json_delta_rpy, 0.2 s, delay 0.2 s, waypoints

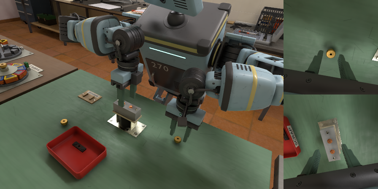R 443 -4 124, 1 0 -100, -100 1 -1, 54. L 406 193 38, 0 -1 -100, -1 -100 1, 39. Base. Camera 855 302 502, -70 -42 -57, -55 83 6

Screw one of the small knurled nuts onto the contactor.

{"right": {"position": {"x": 0.0, "y": 0.0, "z": 4.0}}, "left": {"position": {"x": 0.0, "y": 0.0, "z": -4.0}}, "base": {"forward": 0.0, "left": -0.3, "turn_left": 0.0}}
